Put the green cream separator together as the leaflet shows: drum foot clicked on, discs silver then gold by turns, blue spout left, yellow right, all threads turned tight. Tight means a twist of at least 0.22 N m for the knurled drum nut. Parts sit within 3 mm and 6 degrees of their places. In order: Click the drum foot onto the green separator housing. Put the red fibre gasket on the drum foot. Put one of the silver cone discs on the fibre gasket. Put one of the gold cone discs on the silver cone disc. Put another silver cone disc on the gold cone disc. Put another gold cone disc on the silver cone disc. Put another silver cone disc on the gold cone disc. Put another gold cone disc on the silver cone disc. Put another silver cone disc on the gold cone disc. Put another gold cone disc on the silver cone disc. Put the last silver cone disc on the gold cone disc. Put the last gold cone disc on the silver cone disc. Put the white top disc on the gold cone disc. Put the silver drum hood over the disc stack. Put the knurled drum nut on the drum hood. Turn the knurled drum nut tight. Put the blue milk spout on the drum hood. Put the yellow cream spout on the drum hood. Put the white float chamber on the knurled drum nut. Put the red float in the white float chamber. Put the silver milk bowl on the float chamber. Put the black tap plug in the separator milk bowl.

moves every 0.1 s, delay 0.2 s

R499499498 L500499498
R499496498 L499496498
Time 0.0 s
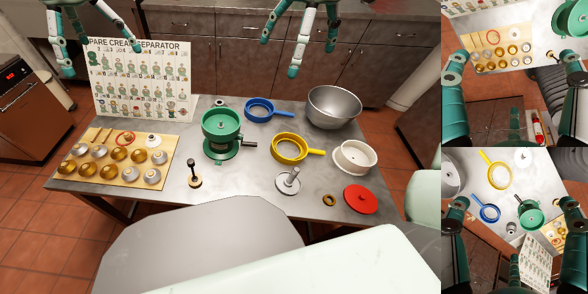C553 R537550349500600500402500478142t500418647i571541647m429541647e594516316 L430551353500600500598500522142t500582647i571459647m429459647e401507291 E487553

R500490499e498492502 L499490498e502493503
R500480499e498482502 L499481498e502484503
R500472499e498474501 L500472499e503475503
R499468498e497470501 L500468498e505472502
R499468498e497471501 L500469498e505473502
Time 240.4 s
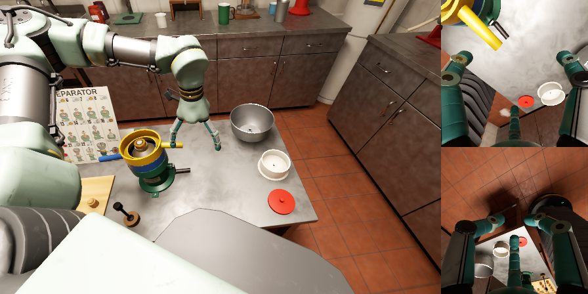C551 R636588297500600500422500437037t500473647i523513646m477513646e635535226 L485610350499600499509501600139t500578646i567461647m432461647e417537341 E524550

L565527505
L565528505
L564529505
L563529505
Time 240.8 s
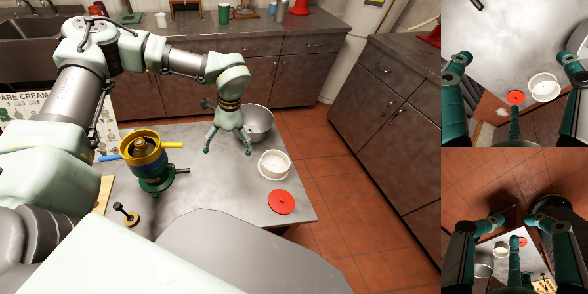C551 R636588297500600500422500437037t500473647i523513646m477513646e635535226 L512622352499600499508501600139t500578646i567461647m432461647e441543347 E524550

L562531505
L561531505
L559532505
L554530505
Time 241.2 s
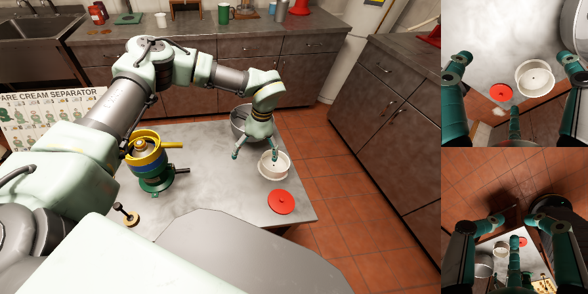C551 R636588297500600500422500437037t500473647i523513646m477513646e635535226 L532632354499600499508501600139t500578646i567461647m432461647e465553346 E524550

L543524503
L530517503
L515509502
hold
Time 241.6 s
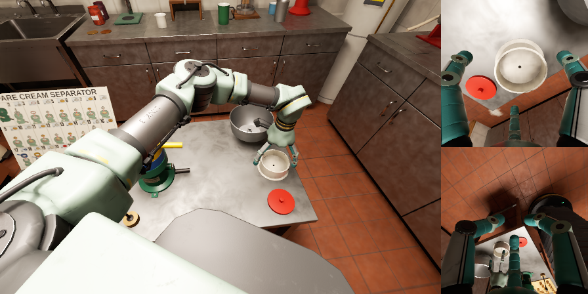C551 R636588297500600500422500437037t500473647i523513646m477513646e634535226 L549642355499600499509501600139t500578646i567461647m432461647e483561340 E524550

hold
hold
hold
L499505500t500496500i497502500m503501500
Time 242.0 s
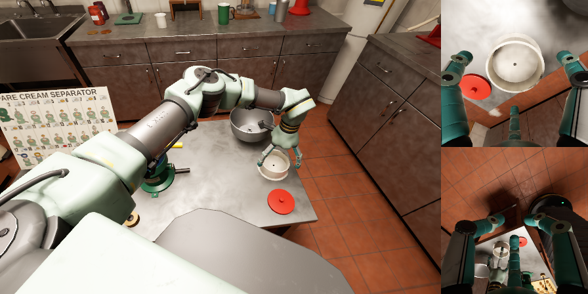C551 R636588297500600500422500437037t500473647i523513646m477513646e634535226 L551643355500600500509500600139t500578646i567461647m432461647e485562339 E524550

L499512500t500495501i496503501m505502501
L499519500t500488503i486508504m514508504
L498519500501500500500t500498501i497502501m503502501
L498517499t500492501i488507502m512507502
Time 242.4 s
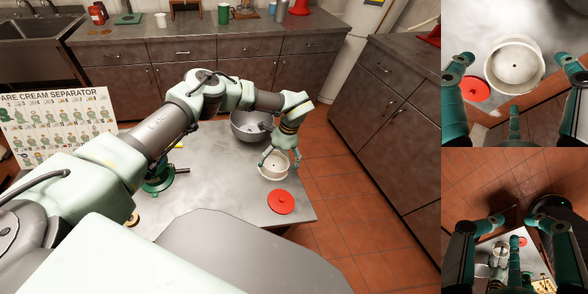C551 R636588297500600500422500437037t500473647i523513646m477513646e634535226 L551647356500600500509500600127t500572648i562464648m438464648e486565339 E524550

L498512499t500503499i502499499m498499499
L498507498t500494500i492505500m508505500
L499502499t500507498i509494497m491495497
Li509495497
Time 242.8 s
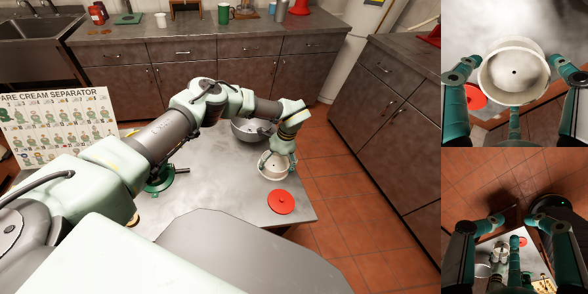C551 R636588297500600500422500437037t500473647i523513646m477513646e634535226 L551652355500600500509500600115t500568648i556468649m444468649e487569338 E524550

hold
hold
Li501499500
hold
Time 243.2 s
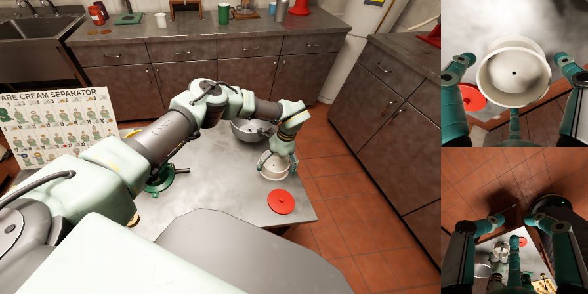C551 R636588297500600500422500437037t500473647i523513646m477513646e634535226 L551653355500600501509499600131t500574647i564463647m437464647e487569338 E524550

Lt500492500i496502500m503502500
Lt500486500i490506500m510506500
Li490506500m510506500
Lt500493500i490506500m510505500
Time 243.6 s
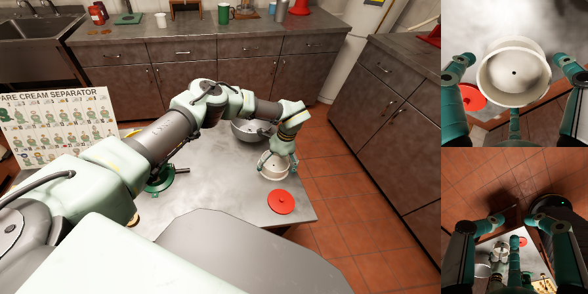C551 R636588297500600500422500437037t500473647i523513646m477513646e634535226 L551653355500600501509499600120t500567647i560465647m440466647e487569338 E524550

Lt500501500i496502500m504502500
Lt500505501i495503501m504502501
Lt500494501i484509500m516509500
Lt500483501i472516498m528516498
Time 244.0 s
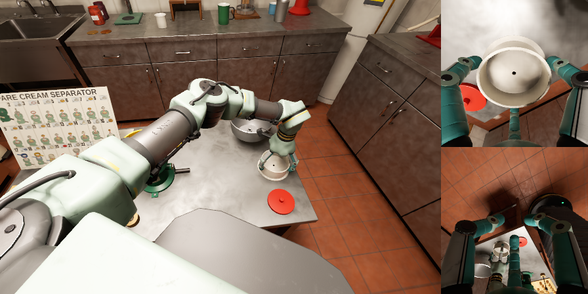C551 R636588297500600500422500437037t500473647i523513646m477513646e634535226 L551653355500600501509499600109t500564647i554469647m446470647e487569338 E524550

Lt500479500i468517496m532517496
Li469516496
Li469515496
Lm531515496
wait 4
L498497499
L498490499
L496479499
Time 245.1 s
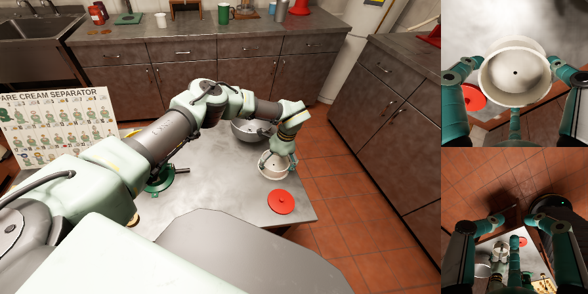C551 R636588297500600500422500437037t500473647i523513646m477513646e634535226 L551653355500600501509499600105t500563647i552472647m448472647e487569338 E524550

L489465498
L479455497
L466449496
L457448496
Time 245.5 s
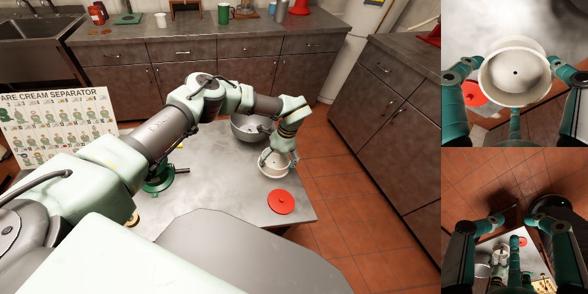C551 R636588297500600500422500437037t500473647i523513646m477513646e634535226 L549645355500600501509499600105t500563647i552472647m448472647e482561341 E524550

L451450495
L448453495
L445456494
L443458494
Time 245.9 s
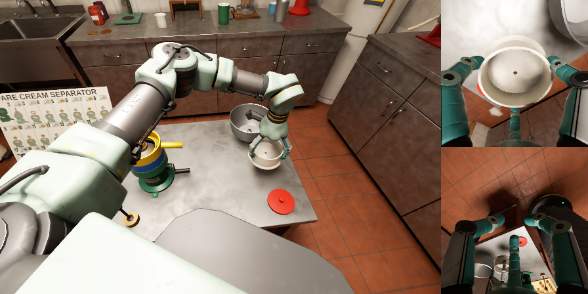C551 R636588297500600500422500437037t500473647i523513646m477513646e634535226 L535627354500600501509499600105t500563647i552472647m448472647e464548346 E524550

L441460494
L440462494
L438465494
L437468494i469514496
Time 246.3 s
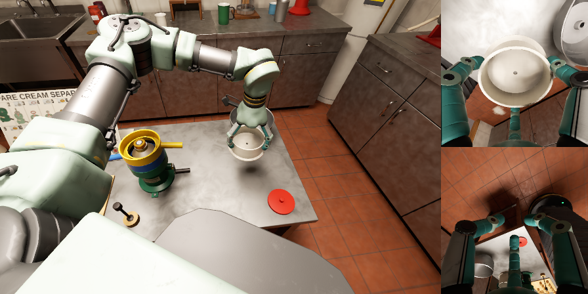C551 R636588297500600500422500437037t500473647i523513646m477513646e635535226 L515612353500600501509499600105t500563647i552472647m448472647e442538346 E524550

L436470494
L436472494
L435475494e441488475
L434479494
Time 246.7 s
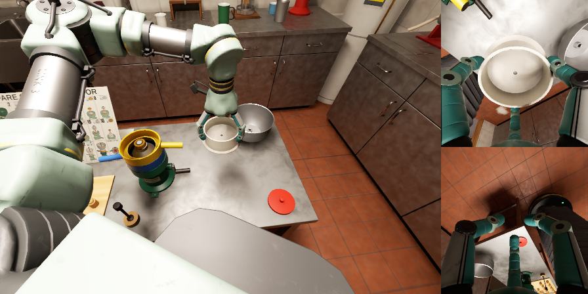C551 R636588297500600500422500437037t500473647i523513646m477513646e635535226 L492601351501600501509499600105t500563647i552472647m448472647e420532341 E524550

L433483493
L432486493
L431491493
L432496494
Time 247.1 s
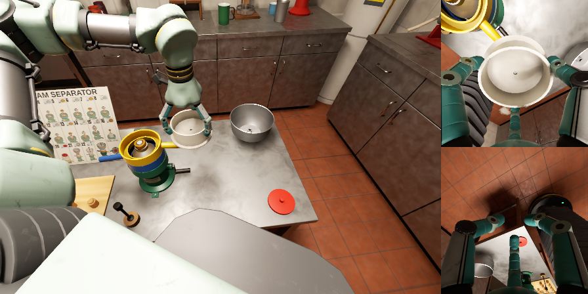C551 R636588297500600500422500437037t500473647i523513646m477513646e635535226 L469594349501600501509499600105t500563647i552471647m448472647e397531329 E524550

L434503494
L440507494
L453509495
L467509496
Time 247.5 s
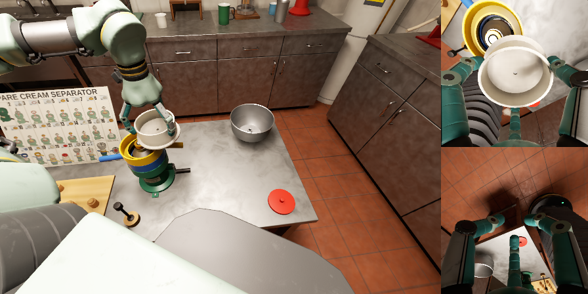C551 R636588297500600500422500437037t500473647i523513646m477513646e635535226 L442594347501600501509499600105t500563647i552471647m448472647e379540315 E524550

L482505498
hold
hold
hold
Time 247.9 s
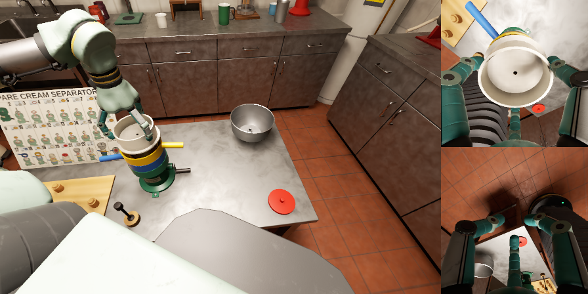C551 R636588297500600500422500437037t500473647i523513646m477513646e635535227 L434597347501600500509500600105t500563647i552471647m448472647e374545309 E524550

hold
hold
L499499499
L499500499
L500504498
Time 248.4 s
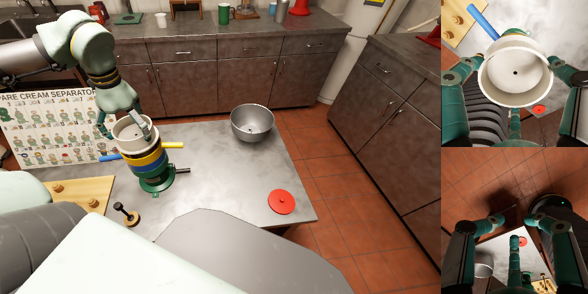C551 R636588297500600500422500437037t500473647i523513646m477513646e635535227 L433597347500600500509500600105t500563647i552471647m448472647e374545309 E524550

L500507497i468513496m532514496
L500510497
L500510498
L500509499
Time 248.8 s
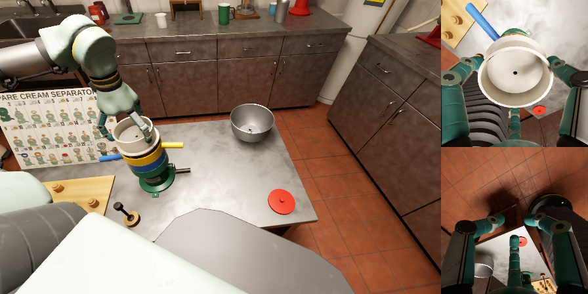C551 R636588297500600500422500437037t500473647i523513646m477513646e635535227 L433600346500600500509500600105t500562647i552471647m448471647e374546309 E524550

L500506499
hold
hold
hold
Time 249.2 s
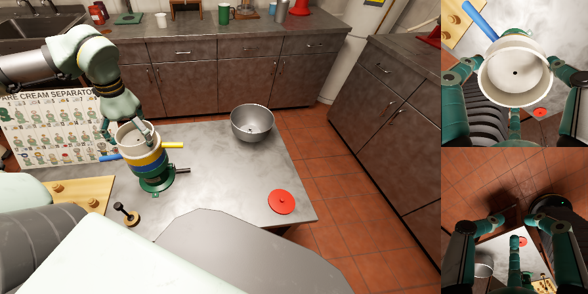C551 R636588297500600500422500437037t500473647i523513646m477513646e635535227 L433603346500600501509499600105t500562647i552471647m448471647e373546309 E524550

L500499499500499500500t500490501i484507500m516508500
L500499499500498500500t500499500i500500501m500500501
L500499499500497500500t500501500i501499500m499499500
L499498499500497500500t500503500i502499500m498499500
L499493499500497500500t500504500i502499500m497499500
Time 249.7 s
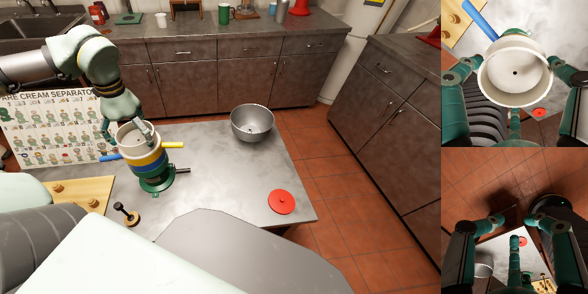C551 R636588297500600500422500437037t500473647i523513646m477513646e635535227 L434603347500600500507500600108t500563647i554470647m446470647e374546309 E524550

L499486499t500507500i506496500m494496500
L500478499i506495500m493495500
L500474498t500504499m495496499
L500477498500503500500t500501499m498498499
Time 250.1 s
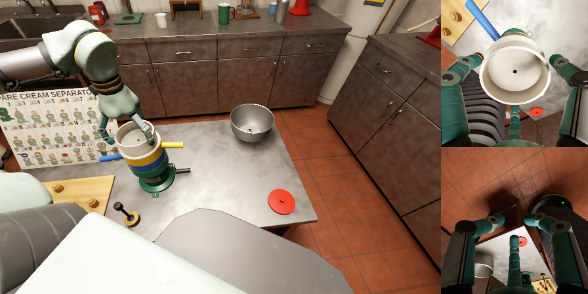C551 R636588297500600500422500437037t500473647i523513646m477513646e635535227 L433599346500600500504500600121t500570647i559467647m440466647e374546309 E524550

L500484499500505500500
hold
hold
hold
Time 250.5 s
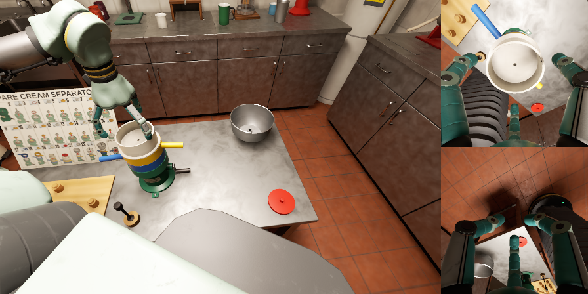C551 R636588297500600500422500437037t500473647i523513646m477513646e635535227 L433593347500600500508500600125t500571647i561465647m439465646e374544309 E524550

hold
hold
L500499498
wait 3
L510496496500501500500t500490500i494504499m508504500e507489507
L523494493500502500500t500486500i491505499m511506500
L541492490500504500500i491505500m511506500
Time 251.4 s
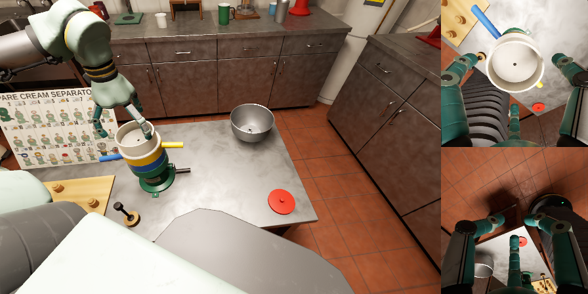C551 R636588297500600500422500437037t500473647i523513646m477513646e635535227 L435592346500600500509500600116t500565647i557467647m443467647e375543310 E524550

L554495487500505500500i489506500m511506500
L564501485500506500500t500497500i489506500m511506500
L567508484500506500500t500497500i490506500m511506500
L568515484500506499500t500494500i490506500m510506500e557486543
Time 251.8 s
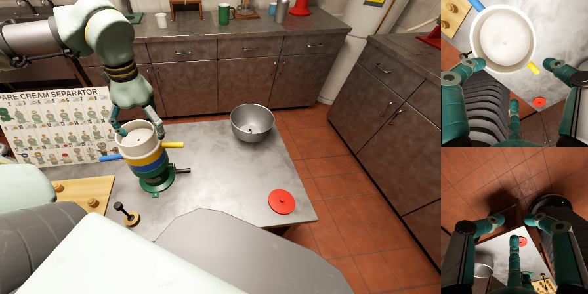C551 R636588297500600500422500437037t500473647i523513646m477513646e635535227 L452591342499600500514500599092t500557647i546473647m455473646e385534320 E524550

L566521484500506499500t500492500i490506500m510506500e560492541
L564527484500506499500t500491500i490506500m510506500e563500539
L562532484499505499500t500489500i490506500m510506500e566508536
L561536485500505499500t500488500i490506500m510506500e567516533
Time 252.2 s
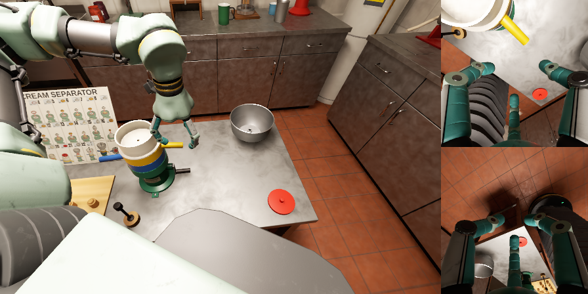C551 R636588297500600500422500437037t500473647i523513646m477513646e635535226 L475599336499600500522500598068t500548647i534480647m467480647e406530335 E524550

L560538486500505498500t500488500i490506500m510506500e568520527
L558540486500506498500t500488500i494503500m504503500
L557541487500505499500t500488500i495503500m504503500
L556541487500505499500t500498499i497502499m503502499
